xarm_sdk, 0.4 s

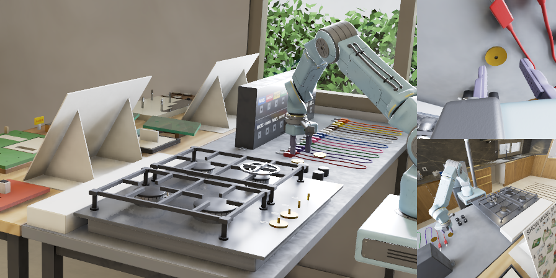R 544 -366 43, -1 0 -100, -49 -87 1, 53. Base. Camera -160 1706 585, 43 -87 -23, -89 -45 5
arm.set_servo_cartesian([543.7, -365.8, 42.6, 179.6, 0.2, -29.5])
arm.set_gripper_position(628)
base.move(0.0, 0.0, 0.0)

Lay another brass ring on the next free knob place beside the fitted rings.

arm.set_servo_cartesian([545.9, -364.0, 34.0, 179.5, 0.1, -29.6])
arm.set_gripper_position(635)
